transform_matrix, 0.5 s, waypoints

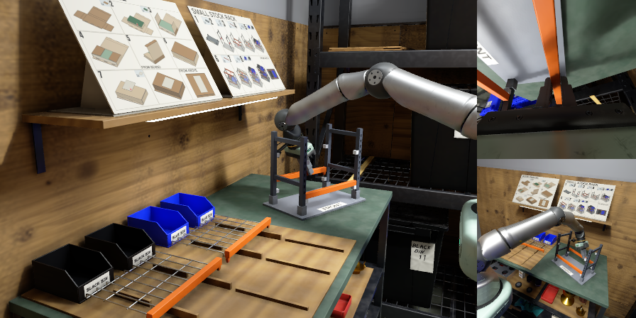R 634 -345 938, -24 -44 -86, 88 -47 0, 13. Base. Camera 176 1080 1319, 45 -86 -22, -89 -46 0
matrix: 0.410 0.880 -0.238 0.634 0.760 -0.474 -0.444 -0.345 -0.504 0.001 -0.864 0.938; gripper: 0.013
base: 0.000 0.000 0.000

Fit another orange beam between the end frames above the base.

matrix: 0.370 0.904 -0.215 0.630 0.781 -0.427 -0.456 -0.342 -0.504 0.001 -0.864 0.928; gripper: 0.000
